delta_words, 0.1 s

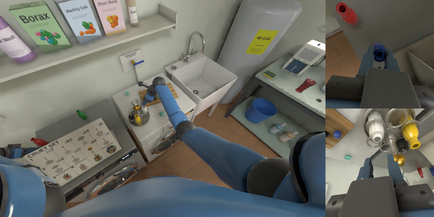R -131 692 532, -49 87 7, -15 -1 -99, 33. L -782 748 206, 3 91 41, 100 -3 -1, 25. Base. Camera 904, 0 83 56, 100 0 0

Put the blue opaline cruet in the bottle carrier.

R right 1 tipaway 0 L right 25 up 11 away 55 cw 8 close 25 B500500500
